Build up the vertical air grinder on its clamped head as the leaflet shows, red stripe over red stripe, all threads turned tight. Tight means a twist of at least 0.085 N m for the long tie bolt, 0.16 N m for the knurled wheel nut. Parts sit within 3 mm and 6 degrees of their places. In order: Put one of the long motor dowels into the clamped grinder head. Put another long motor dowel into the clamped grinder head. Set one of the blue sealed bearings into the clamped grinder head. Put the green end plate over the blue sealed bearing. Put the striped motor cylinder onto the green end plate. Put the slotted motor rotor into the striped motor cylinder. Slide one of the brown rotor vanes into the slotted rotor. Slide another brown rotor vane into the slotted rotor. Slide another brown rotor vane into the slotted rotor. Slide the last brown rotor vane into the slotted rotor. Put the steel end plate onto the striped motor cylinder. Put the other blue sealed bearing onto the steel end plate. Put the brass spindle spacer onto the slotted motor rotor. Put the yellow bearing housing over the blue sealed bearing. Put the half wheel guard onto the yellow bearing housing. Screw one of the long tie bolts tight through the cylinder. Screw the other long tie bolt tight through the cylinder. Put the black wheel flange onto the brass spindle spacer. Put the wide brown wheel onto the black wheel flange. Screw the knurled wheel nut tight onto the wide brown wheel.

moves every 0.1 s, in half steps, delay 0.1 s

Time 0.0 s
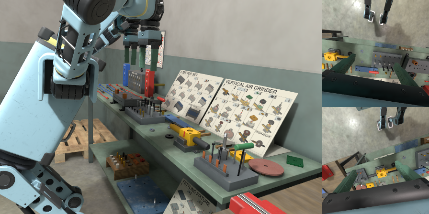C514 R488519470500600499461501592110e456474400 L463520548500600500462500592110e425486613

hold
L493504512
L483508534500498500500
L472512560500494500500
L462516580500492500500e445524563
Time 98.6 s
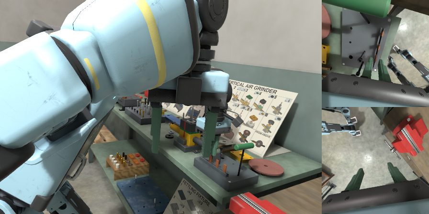C514 R509539340500600500600500496068e459520294 L547585439500600500412500453017e527521513

hold
hold
L500500500500500500483
hold
hold
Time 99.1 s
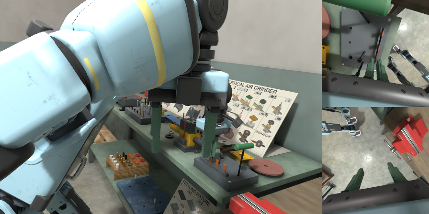C514 R509539340500600501600500496068e459520294 L547586439500600500412500453003e527521513

hold
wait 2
L500478500
L500454500
L500426500
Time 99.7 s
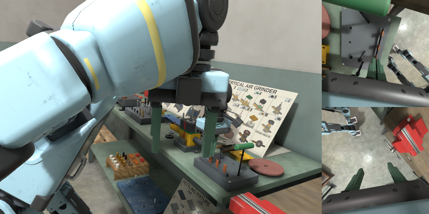C514 R509539340500600500600500496068e459520294 L547584439500600500412500453002e527520513

L502410501
L502398501e488446493
L500394500502500501500e484442492
L500392500
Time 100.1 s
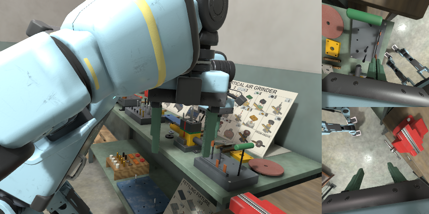C514 R509539340500600500600500496068e459520294 L547566439500600499412500453002e525511514

L500392500500502500500
L499392508500508500500
L499396519500516500500
L496408541502532501500
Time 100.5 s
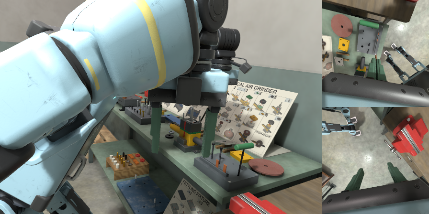C514 R509539340500600500600500496068e459520294 L547542439500600500410500456002e521500512

L493424561502548501500
L491446576500560500500e481488557
L491468582500566500500e473484567
L491486584502568501500e475496569
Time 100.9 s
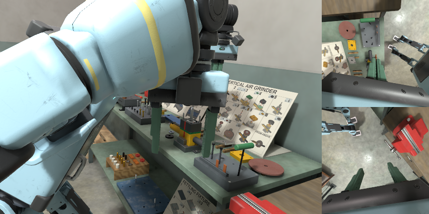C514 R509539340500600501600500496068e459520294 L545525451500600500401500487002e517495519

L489496583502570501500e479512569
L491502582502570501500e473510569
L491504584501568503500e471512568
L489512583499568502500e471520568
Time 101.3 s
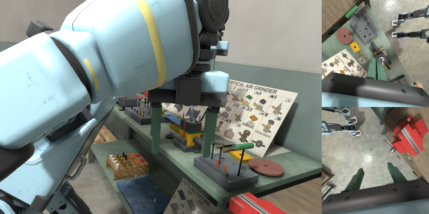C514 R509540340500600501600500496068e459520294 L544523469500600500408500538002e512496535

L489526581500568500500e466522569
L491550576502564501500e468532565
L492570563502556501500
L495592543500538500500
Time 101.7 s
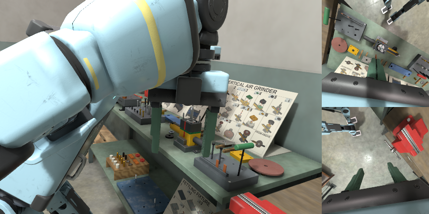C514 R509539340500600501600500496068e459520294 L541529487500600500437500578002e505501550

L497600525500520500500
L498600510
L499588502500502500500e496534516
L498568499
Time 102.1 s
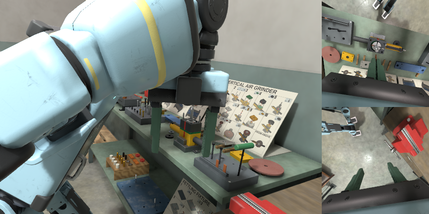C514 R509539340500600501600500496068e459520294 L541550494500600501453499588002e502513558

L500544500
L500522500
hold
hold
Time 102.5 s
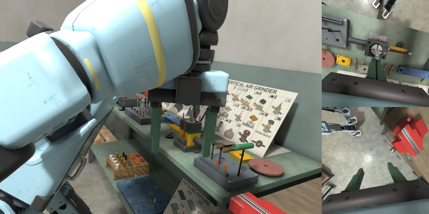C514 R509539340500600500600500496068e459520294 L541561494500600500453500588002e502517560

hold
L498508499499500502500
L498514499497502501500
L498512499
L500504500500500500500
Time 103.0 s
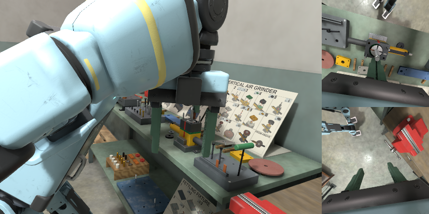C514 R509539340500600501600500496068e459520294 L540562494499600500453500588002e502518560

hold
hold
hold
L500504500
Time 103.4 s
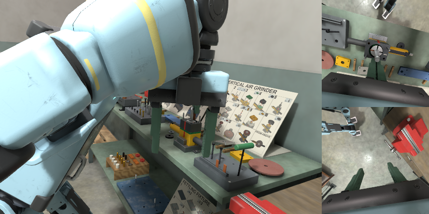C514 R509539340500600500600500496068e459520294 L540563494499600500453500588002e502518560

L501506498
L500508500
L500508500
L500506500
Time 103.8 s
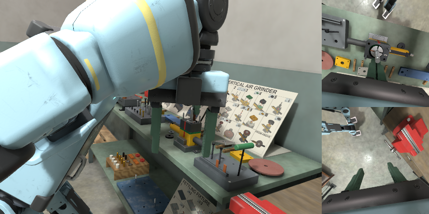C514 R509539340500600501600500496068e459520294 L540564494499600500453500588002e502519560

hold
hold
L498516499
L498532499
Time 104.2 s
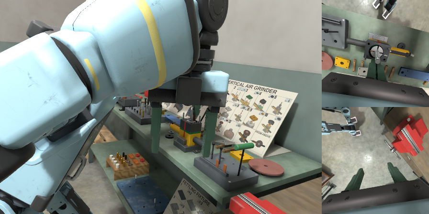C514 R509539340500600500600500496068e459520294 L540565493500600500453500588002e502519560

L500532500
L500520500
hold
L500502500
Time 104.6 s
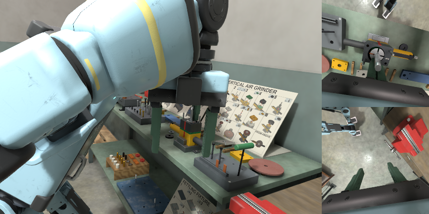C514 R509539340500600500600500496068e459520294 L540571493499600500453500588002e502522561

hold
hold
L500500500500500500509
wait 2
L500500500500500500514
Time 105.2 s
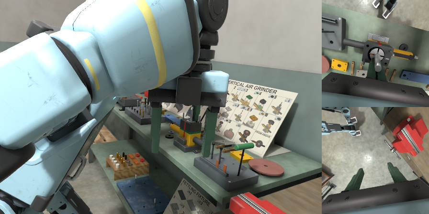C514 R509539340500600500600500496068e459520294 L540571493499600500453500588002e502522561

hold
hold
hold
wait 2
L500474500
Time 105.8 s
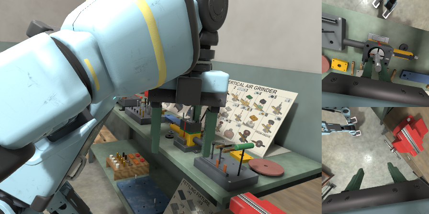C514 R509539340500600500600500496068e459520294 L540571493499600500453500588016e502522561

L500444500e497472497
L500418500e496458492
L501402496500496500500
L506400479500486500500
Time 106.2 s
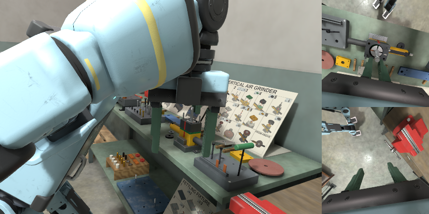C514 R509539340500600500600500496068e459520294 L540560494500600500453500588016e502517560

L509410458500472500500
L514438433500454500500
L516466414502440501500e539454427
L518488404502434501500e537456422
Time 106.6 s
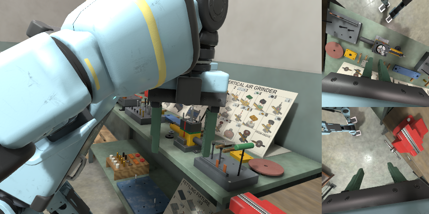C514 R509539340500600500600500496068e459520294 L542541485500600499436500577016e507507551

L519496402500432500500
L520502405498432499500
L520500405498432499500
L518502404500432500500
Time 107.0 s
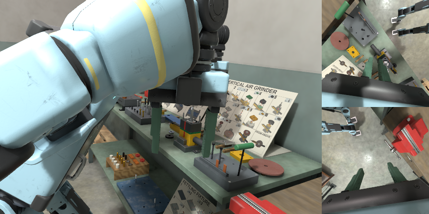C514 R509539340500600500600501496068e459520294 L546540464499600500407499536016e514499533

L516504404500432500500e517476408
L518516404501432498500
L518532409501434498500
L516558423498446499500
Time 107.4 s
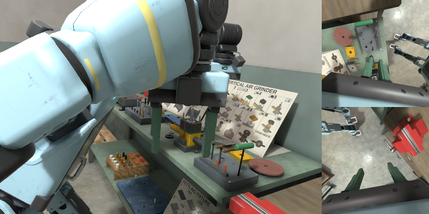C514 R509539340500600500600501496068e459520294 L550541443499600500401499486016e519495513

L511582440498458499500
L507596464498474499500
L502602484500488500500
L499598496500496500500e516540497
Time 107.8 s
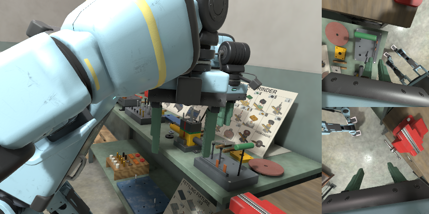C514 R509539340500600500600500496068e459520294 L552557430499600500411499455016e523501501

L498588499e511530500
L500566500e508526501
L500546500
L500522500
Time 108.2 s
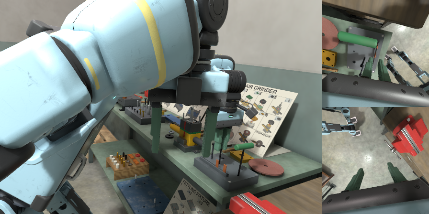C514 R509540340500600500600500496068e459520294 L552576429499600500412499453016e526509500

hold
hold
hold
L502514501
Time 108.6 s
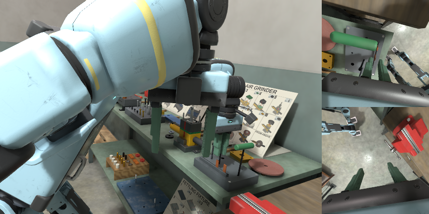C514 R509539340500600501600500496068e459520294 L552579429499600500412500453016e526510500

L502530501499498497500
L500534500
L500526500500500500500
L500514500
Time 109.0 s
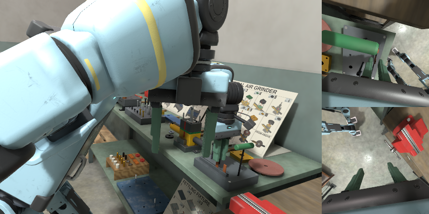C514 R509539340500600500600500496068e459520294 L552584429500600500412500453016e527513501

hold
hold
L500500500500500500484
hold
hold
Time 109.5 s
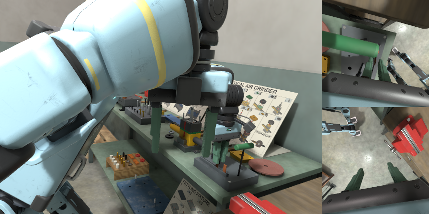C514 R509539340500600500600500496068e459520294 L552585429500600500412500453011e527514500

hold
hold
hold
L500478500
L499454504
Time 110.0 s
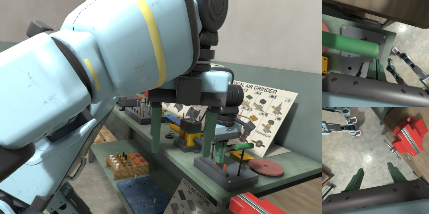C514 R509539340500600500600500496068e459520294 L552585429500600500412500453002e527514500

L496432511
L492420523
L490410534500508500500
L485412546500518500500
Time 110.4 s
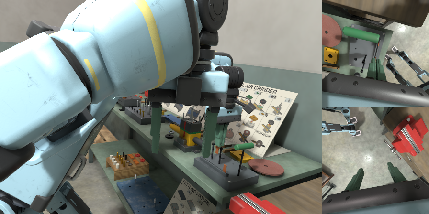C514 R509539340500600501600500496068e459520294 L551570432500600500411500454002e525507504

L477432562500536500500e480468561
L473458575502554501500e479482575
L473480580502564501500e479496580
L474494578501566503500
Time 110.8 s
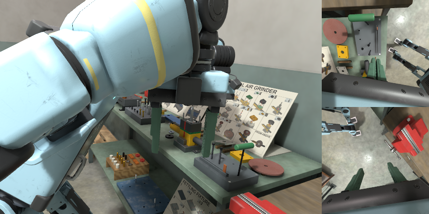C514 R509539340500600501600500496068e459520294 L546557446501600500401501483002e520500517

L474500578501566503500
L474502576500566500500
L473500575500566500500
L472500577502566501500
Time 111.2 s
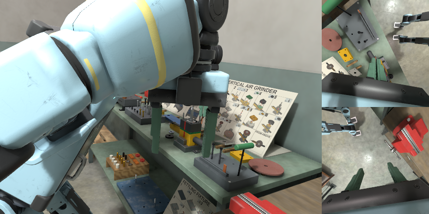C514 R509539340500600501600500496068e459520294 L541556463500600499406501533002e516504535

L474500578502566501500e462516569
L474500576500566500500
L473502573500564500500
L475508568502558501500
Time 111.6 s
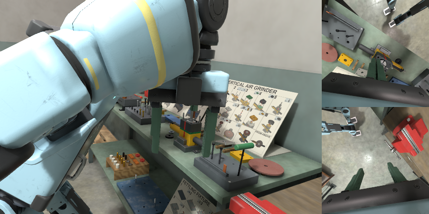C514 R509539340500600501600500496068e459520294 L535556480501600499432501574002e508508550

L483516547502540501500
L491522524501520503500
L497516509
L499506502500500500500
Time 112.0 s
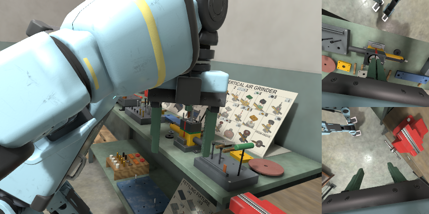C514 R509539340500600501600500496068e459520294 L532560489499600500453500588002e501513559

hold
hold
L502508501
L502516501
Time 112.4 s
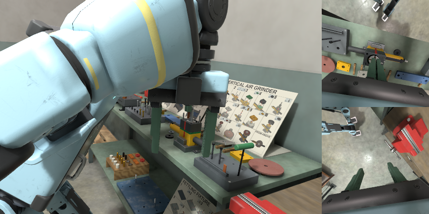C514 R509539340500600500600500496068e459520294 L532560489500600500453500588002e501514560

L502514501500502500500
hold
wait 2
L500502500
L500506500
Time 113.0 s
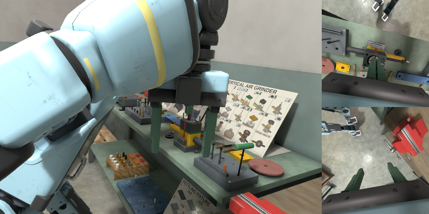C514 R509539340500600500600500496068e459520294 L532563489500600500453500588002e501515560

L500508500
L500508500
L500506500
L500504500
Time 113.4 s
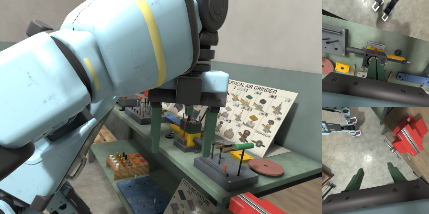C514 R509539340500600500600500496068e459520294 L532564489500600500453500588002e501516560

hold
hold
hold
L500516500
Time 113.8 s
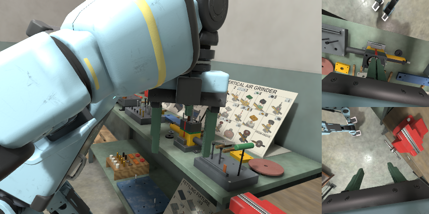C514 R509539340500600500600500496068e459520294 L532565489500600500453500588002e501516560

L500530500e499504502
L498530499e499504502
L500518500
L500510500
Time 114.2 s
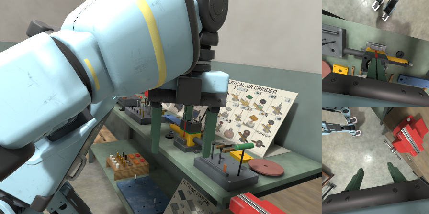C514 R509539340500600500600500496068e459520294 L532570489500600500453500588002e501517560

hold
hold
hold
L500500500500500500509
hold
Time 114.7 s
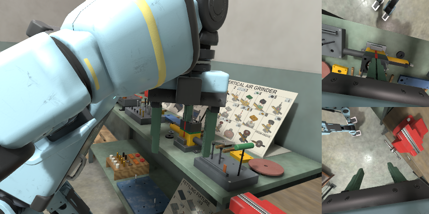C514 R509539340500600501600500496068e459520294 L532570489500600500453500588002e502517560

hold
L500500500500500500514
hold
hold
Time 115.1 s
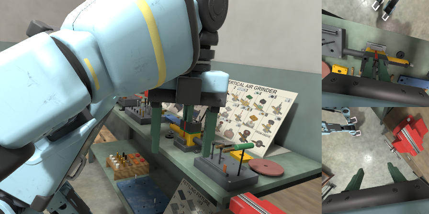C514 R509539340500600500600500496068e459520294 L532571489500600500453500588016e502518560

hold
hold
hold
L500472500
L500440500
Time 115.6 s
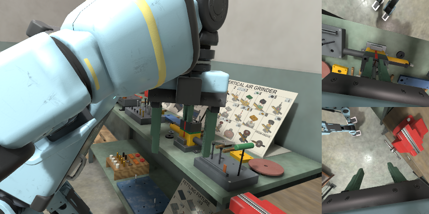C514 R509539340500600500600500496068e459520294 L532571489500600500453500588016e502518560

L503412499500498500500
L504400495500496500500
L509400476500484500500e509446469
L517412453500468500500e520440452
